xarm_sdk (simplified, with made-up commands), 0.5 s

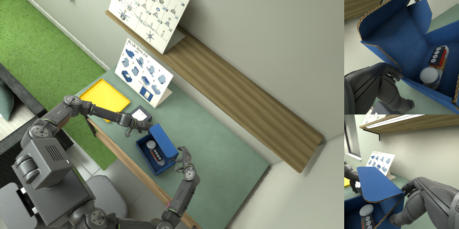R 592 -164 204, -16 60 -79, 88 45 16, 56, tips 12 5 104, 18 73 105, 3 74 105, -10 74 102, -22 74 92. L 562 83 92, 13 -11 -98, -80 57 -17, 56, tips 12 -5 104, 17 -73 106, 4 -74 105, -11 -74 102, -23 -76 91. Base. Camera 213 -323 1505, 36 25 -90, 76 -64 12
right.set_servo_cartesian([592.0, -164.1, 204.4, 168.3, -36.5, 124.2])
right.set_gripper_position(591)
right.move_thumb(11.9, 4.8, 104.4)
right.move_index(17.7, 73.3, 105.3)
right.move_middle(3.3, 73.5, 105.1)
right.move_ring(-10.4, 74.0, 102.2)
right.move_little(-22.4, 74.0, 91.7)
left.set_servo_cartesian([561.8, 83.1, 92.5, -170.0, -0.7, -125.5])
left.set_gripper_position(586)
left.move_thumb(12.5, -5.3, 104.2)
left.move_index(17.0, -73.1, 105.5)
left.move_middle(3.5, -73.9, 105.0)
left.move_ring(-10.6, -74.2, 101.9)
left.move_little(-23.1, -75.7, 91.5)
base.move(0.0, 0.0, 0.0)

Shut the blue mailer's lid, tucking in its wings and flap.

right.set_servo_cartesian([583.6, -157.8, 200.5, 166.4, -35.4, 125.0])
right.set_gripper_position(564)
right.move_thumb(16.0, 7.5, 104.4)
right.move_index(17.7, 73.5, 105.3)
right.move_middle(3.5, 73.9, 105.2)
right.move_ring(-10.4, 74.2, 102.2)
right.move_little(-23.1, 73.7, 91.8)
left.set_servo_cartesian([561.7, 81.6, 78.6, -170.0, 1.1, -126.0])
left.set_gripper_position(588)
left.move_thumb(12.3, -5.4, 104.1)
left.move_index(17.8, -73.7, 105.2)
left.move_middle(3.5, -74.3, 105.1)
left.move_ring(-10.6, -74.0, 101.9)
left.move_little(-23.2, -75.7, 91.8)
